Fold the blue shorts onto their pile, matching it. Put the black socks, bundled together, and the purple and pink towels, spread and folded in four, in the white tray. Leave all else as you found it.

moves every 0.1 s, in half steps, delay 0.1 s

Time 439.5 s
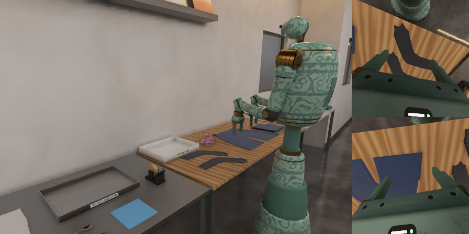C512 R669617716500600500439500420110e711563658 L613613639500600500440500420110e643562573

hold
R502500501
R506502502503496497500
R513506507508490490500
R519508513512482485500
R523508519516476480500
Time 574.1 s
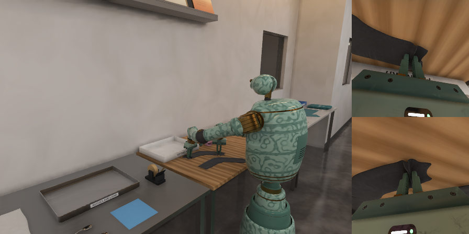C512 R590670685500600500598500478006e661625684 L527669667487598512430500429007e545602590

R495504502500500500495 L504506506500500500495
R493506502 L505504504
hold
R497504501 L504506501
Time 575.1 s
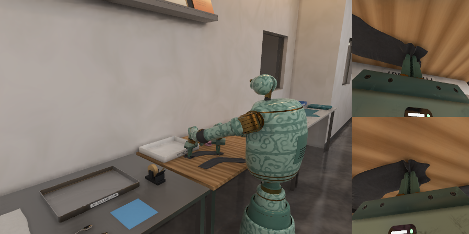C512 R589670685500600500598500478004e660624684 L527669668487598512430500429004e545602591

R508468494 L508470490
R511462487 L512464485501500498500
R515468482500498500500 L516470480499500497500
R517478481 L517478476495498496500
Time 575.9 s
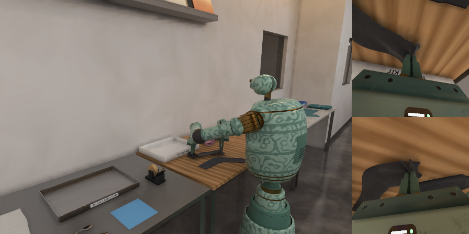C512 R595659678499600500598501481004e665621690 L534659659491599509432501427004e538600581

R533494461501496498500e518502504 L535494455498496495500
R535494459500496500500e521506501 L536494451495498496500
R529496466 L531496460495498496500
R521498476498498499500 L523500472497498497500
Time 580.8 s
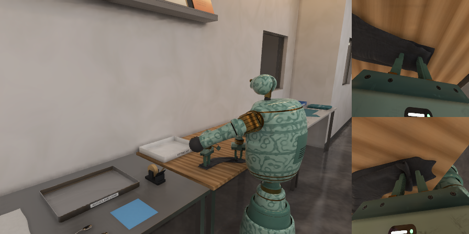C512 R621668649500600500599500485040e682629685 L556668626500600500435500424040e533604558

R507500498 L496502494
hold
hold
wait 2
R502484501500500500503 L500482500500500500503
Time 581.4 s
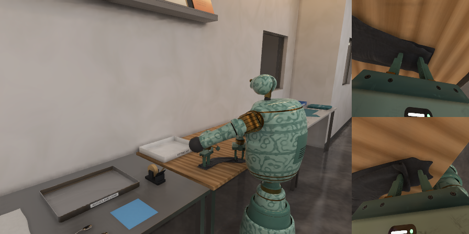C512 R622668649500600500599500485040e682629685 L556668625500600500435500424039e533604558

R502466501500500500507 L500462500500500500507
R501452498 L500450500500502500500
R500446500498504499500 L502452501500504500500
R501452509495512502500 L508464507500514500500
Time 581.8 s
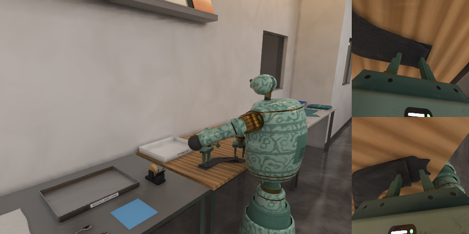C512 R622660649500600500599500484047e678622691 L556660625500600500434500425046e530599558

R503460520491522507503e521482520 L517478517500524500503
R507466534488526509500e541488515 L531486528500528500500
R509468548488528509500e554484515 L540488537500528500500
R509472558488528509500 L548490544500528500500
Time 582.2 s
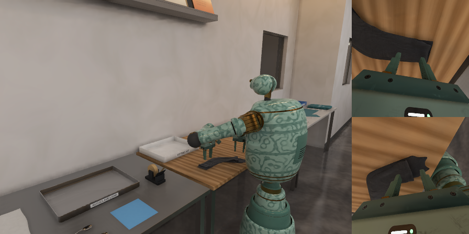C512 R623651655494600494595504468050e686618696 L561655630500600500422500438049e531598566

R509476565488528509504 L555492549500528500504
R508478568489528507500 L555494549500528500500
R506478572491526507500 L553494548500528500500
R503478569490526509500 L549496543502526501500e531510551
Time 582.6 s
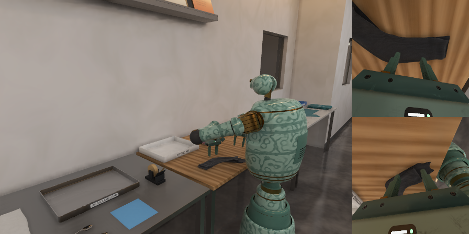C512 R625646670486598487585506448054e699613698 L572654641500600499410500456053e537598580

R500478566491524507500e536486500 L543500534502524501500e528514540
R495478562494514504500 L537512528501514498500
R492480559 L530524523
R488482559 L528540518
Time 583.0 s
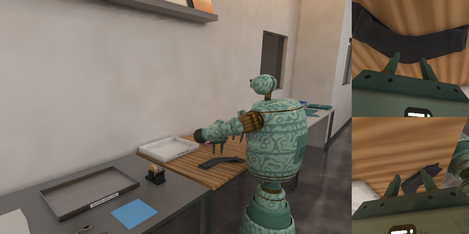C512 R624641684479597484577506436054e704609699 L581656648500600500405500469053e543602588

R485484560 L527550514502500501500
R488488547 L519542511
R491490531 L513532507
R495494515 L506516500
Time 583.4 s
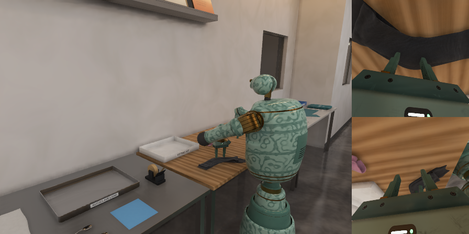C512 R621638696479597484577506436054e701607701 L586665652500600500405500469053e549607590

hold
hold
hold
L500500500
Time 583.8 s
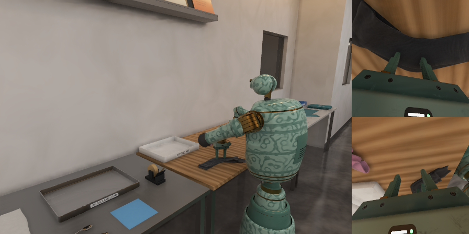C512 R621637697479597484577506436054e701607702 L587667652500600500405500469053e549608590

L500502500
L500506500
L500508500
L501508498
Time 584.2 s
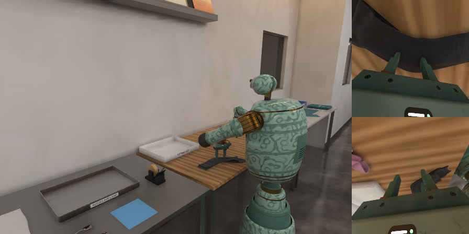C512 R621638697479597484577506436054e701607702 L587668652500600500405500469053e549609590

L501506498
L500506500
L500508500
L501508498500500500494
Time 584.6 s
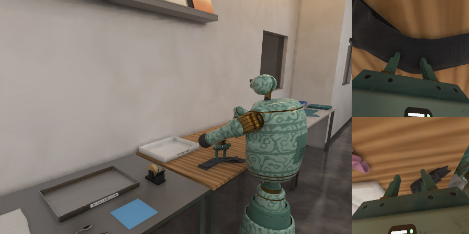C512 R621637697479597485577506436054e701607701 L587669652500600500405500469053e550609590

hold
hold
R500500500
L501506498500500500493
hold
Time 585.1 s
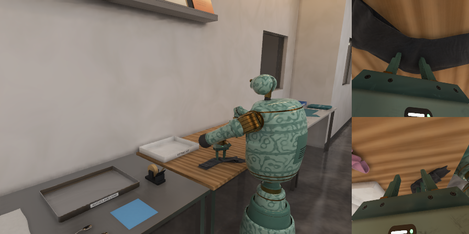C512 R621638697479597484577506436054e701607701 L587669652500600500405500469041e550609590

L501508498500500500492
hold
L501506498498500499493
hold
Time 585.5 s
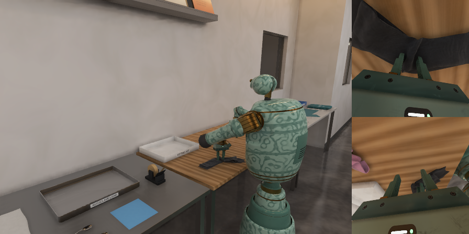C512 R621638697479597485577506436054e701607701 L587669652500600501405500469027e550609590

L500506500500500500493
hold
L501506498500500500493
hold
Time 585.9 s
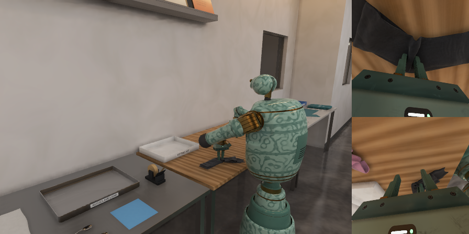C512 R621638697479597485577506436054e701607701 L587669652500600500405500469014e550609590

L501508498500500500494
hold
L499506497
hold
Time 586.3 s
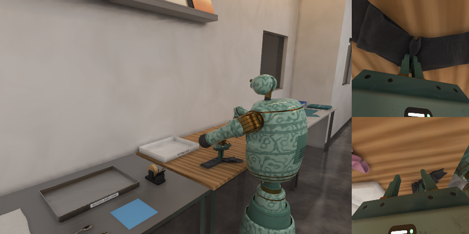C512 R621637697479597485577506436054e701607701 L587669652500600501405500469008e550609590

hold
hold
hold
hold
L501508498
hold
hold
L501506498
hold
hold
hold
hold
L501508498
hold
hold
L501506498
hold
hold
hold
hold
hold
L501508498
hold
hold
L501506498
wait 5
L501508498
hold
hold
L501506498
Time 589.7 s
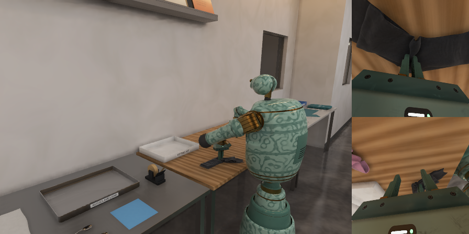C512 R621637697479597485577506436054e701607701 L587669652500600501405500469008e550609590

hold
hold
hold
hold
L501508498
hold
hold
L501506498
hold
hold
hold
hold
L501508498
hold
hold
L501506498
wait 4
L501488498
L499474497
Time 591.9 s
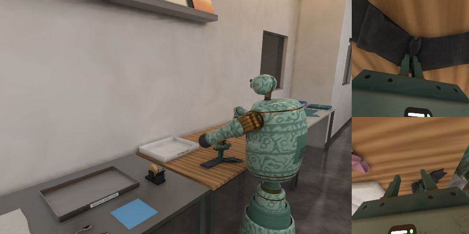C512 R621638697479597485577506436054e701607701 L587669652500600501405500469008e549609590

L496454499498500499500
L497438497
L497434497
L495436496
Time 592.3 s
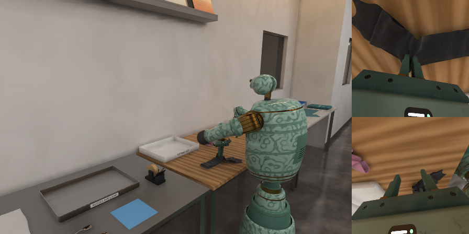C512 R621638697479597485577506436054e701607701 L586658651500600500405500469008e545601592

L495438496500504500500
L492440497500506500500
L488440498499514502500e488464504
L483440500501522504500
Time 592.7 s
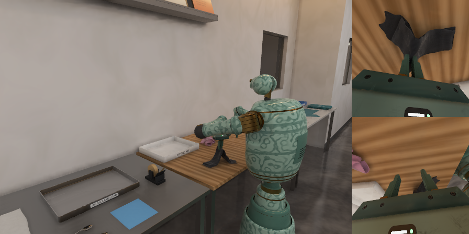C512 R621638697479597484577506436054e701607701 L584644651500600500404500473008e542592592

L477442500501526504500
L471442503501526503500
L469442504501526503500
L467444503501526504500
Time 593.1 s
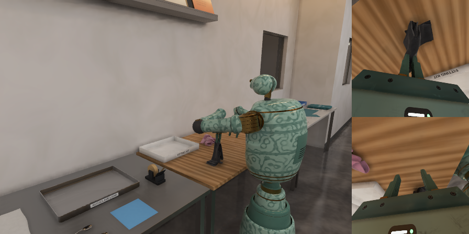C512 R621638697479597484577506436054e701607702 L579631651497600502400498492008e539583591

L462448506501526504500
L460454505501526503500e491484490
L460462505503526503500e491494488
L460470505502526505500e493494489
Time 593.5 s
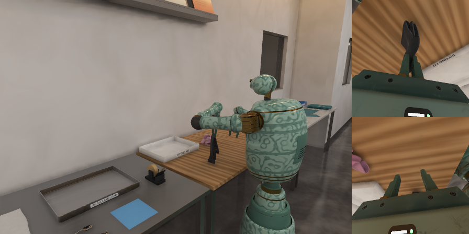C512 R621638697479597484577506436054e701607702 L570620652496600504401495512008e536579589

L460476505502524507500e494496492
L459482507503522510500
L458488506504522512500
L458490506505522515500
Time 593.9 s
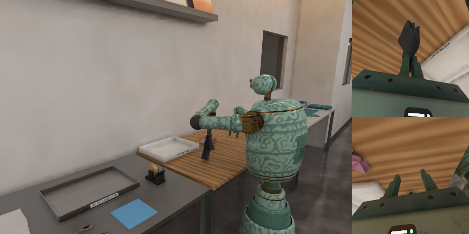C512 R621638697479597484577506436054e701607702 L561615654491599507405489530008e535579587

L458490506505522515500
L456490506505522517500
L453490507505520517500
L454490509504520514500
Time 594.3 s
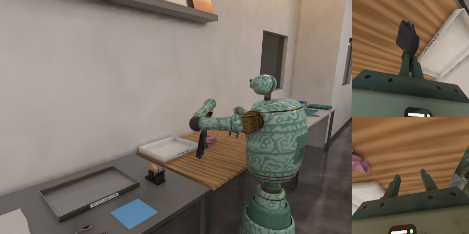C512 R621638697479597485577506436054e701607702 L551613655481597513414477545008e534581584

L454492509504522514500e501526492
L452492509505522515500
L450492510505520515500
L450494510505522515500
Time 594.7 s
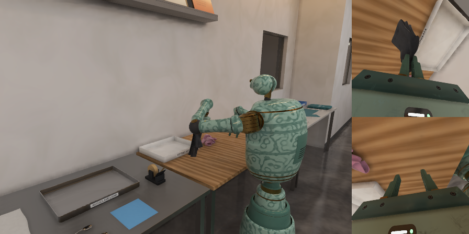C512 R621638697479597484577506436054e701607702 L540611658474594520425467558008e534586582

L448494509505522515500
L447494511505520515500
L447494511505522515500
L448496509505522517500
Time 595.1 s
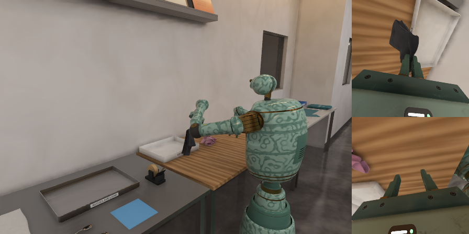C512 R621638697479597484577506436054e701607702 L529610660468590528439458567008e534592580

L457498508504516514500e505522491
L473498505503510510500e504516495
L488496504502506505500
hold
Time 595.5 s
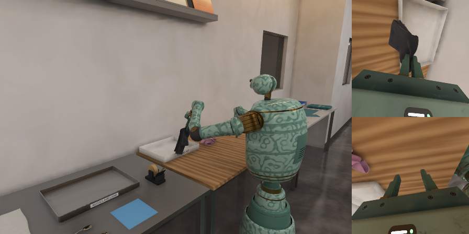C512 R621638697479597484577506436054e701607701 L520610662464587534451451572008e535595579

hold
hold
L501500498
hold
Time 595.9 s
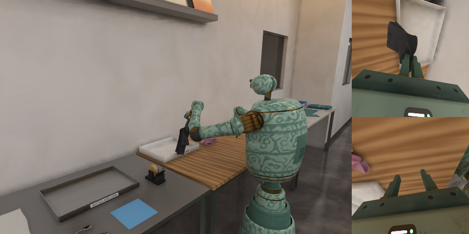C512 R621638697479597484577506436054e701607701 L520610662464587534452451572008e535595579

hold
hold
hold
hold
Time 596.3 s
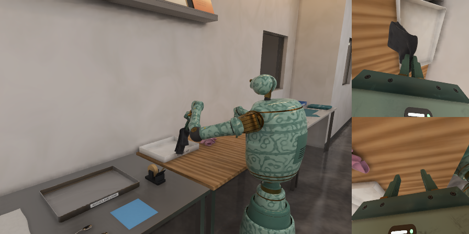C512 R621638697479597484577506436054e701607701 L520610662464587534452451572008e535595579

hold
hold
hold
hold
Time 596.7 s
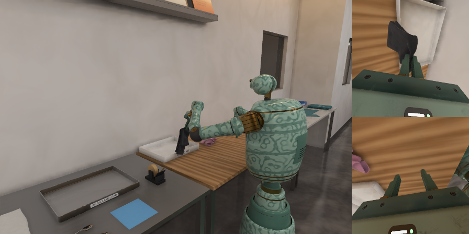C512 R621638697479597484577506436054e701607701 L520610662464587534452451572008e535595579

hold
hold
hold
hold
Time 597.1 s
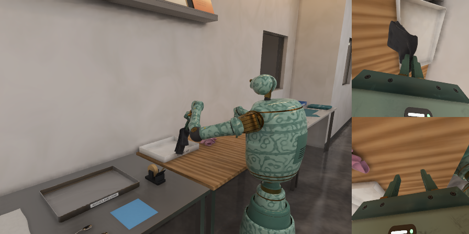C512 R621638697479597484577506436054e701607701 L520610662464587534452451572008e535595579

hold
hold
hold
hold
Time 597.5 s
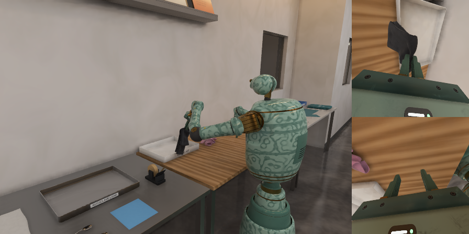C512 R621638697479597484577506436054e701607701 L520610662464587534452451572008e535595579

hold
hold
hold
hold
L503508499504500501500
